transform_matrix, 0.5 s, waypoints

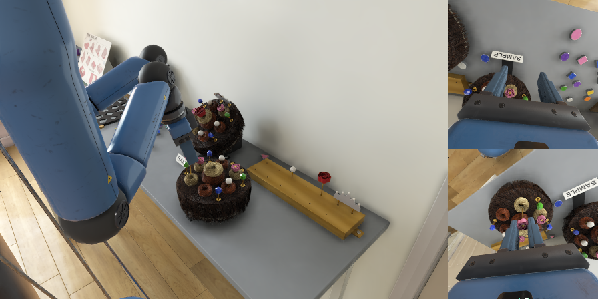R 371 -7 178, 25 -7 -97, 25 97 0, 22. L 428 236 147, 7 0 -100, -5 100 0, 63. Camera 59 -595 620, 49 68 -54, 80 -59 -2
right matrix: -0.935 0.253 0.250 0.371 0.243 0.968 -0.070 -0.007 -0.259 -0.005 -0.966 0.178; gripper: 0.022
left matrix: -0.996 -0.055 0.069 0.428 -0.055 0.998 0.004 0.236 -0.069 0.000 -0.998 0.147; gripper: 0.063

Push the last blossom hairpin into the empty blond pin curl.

right matrix: -0.935 0.252 0.251 0.370 0.243 0.968 -0.068 -0.009 -0.260 -0.003 -0.966 0.162; gripper: 0.014
left matrix: -0.996 -0.060 0.062 0.429 -0.060 0.998 0.006 0.235 -0.062 0.002 -0.998 0.147
